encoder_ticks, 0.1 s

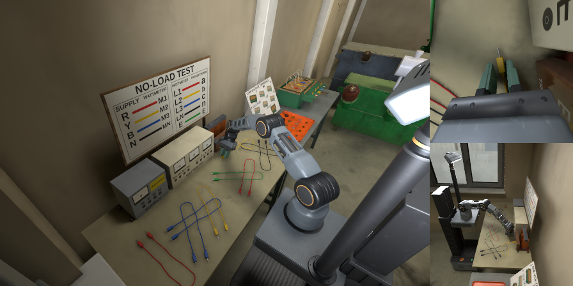R joints 26 65 63 23 62 -123, 591 -192 21, 4 37 -93, 99 -11 -1, 22. Torso joints 509. Base. Camera 67 616 872, 47 -63 -62, -79 -61 2
2349,2786,2767,2308,2754,654,22,509,0,0,2048

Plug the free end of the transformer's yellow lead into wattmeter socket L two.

2349,2791,2763,2309,2751,654,22,509,0,0,2048
